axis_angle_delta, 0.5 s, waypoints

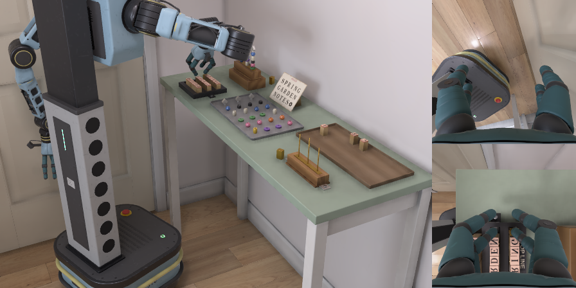R 427 -63 879, 17 43 -88, 94 -34 2, 24, tips 19 -20 131, 19 20 132, -19 21 130, -19 -20 131. L -46 348 464, 0 0 -100, 70 71 0, 112, tips 19 66 131, 19 -66 131, -19 -66 131, -19 66 131. Base. Camera -991 -1531 1626, 63 62 -47, 69 -72 -1

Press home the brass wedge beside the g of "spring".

right position: 1.4 -0.9 0.4; rotation: 0.36 0.92 -0.15 1.3; gripper: 2.5; thumb: 0.0 0.0 0.0; index: 0.0 0.0 0.0; middle: 0.0 0.0 0.2; ring: 0.0 0.0 0.0
left position: 0.1 0.0 0.1; rotation: -0.06 1.00 0.04 0.1
base: 0.0 0.0 0.0
